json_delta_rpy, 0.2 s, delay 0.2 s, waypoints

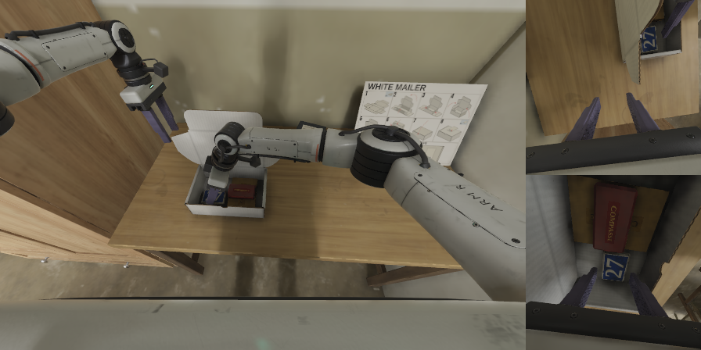R 465 171 48, 2 38 -93, -100 5 0, 67. L 617 314 175, -4 -8 -100, -100 6 4, 55. Base. Head 0 53. Camera 145 0 560, 61 0 -80, 0 -100 0

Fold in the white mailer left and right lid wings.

{"right": {"position": {"x": 0.0, "y": -20.0, "z": 90.0}, "rotation": {"roll": -0.2, "pitch": 0.3, "yaw": 0.3}, "grip": 0.43}, "left": {"position": {"x": -0.9, "y": 1.2, "z": 0.6}, "rotation": {"roll": -0.3, "pitch": -0.1, "yaw": 0.2}}, "base": {"forward": 0.0, "left": -0.1, "turn_left": 0.0}}
